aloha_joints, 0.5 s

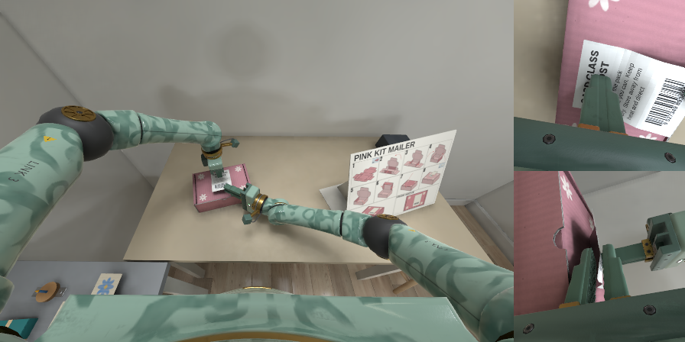R joints 44 14 -89 68 44 28 -100, 464 111 91, 47 88 -4, 6 2 100, 9. L joints 89 17 -124 64 121 -66 -12, 540 156 81, 0 0 -100, -96 -26 0, 0. Torso joints 406. Base. Head 0 52. Camera 118 0 637, 62 0 -78, 1 -100 0
[1.554, 0.294, -2.160, 1.118, 2.104, -1.153, -0.206, 0.00, 0.759, 0.242, -1.560, 1.183, 0.776, 0.492, -1.747, 0.09, 0.406, 0.000, 0.000, 0.000, 0.006, 0.903]

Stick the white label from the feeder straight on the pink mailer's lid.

[1.543, 0.289, -2.159, 1.104, 2.103, -1.149, -0.215, 0.00, 0.707, 0.399, -1.515, 1.374, 0.777, 0.454, -1.782, 0.29, 0.406, 0.000, 0.000, 0.000, 0.007, 0.903]
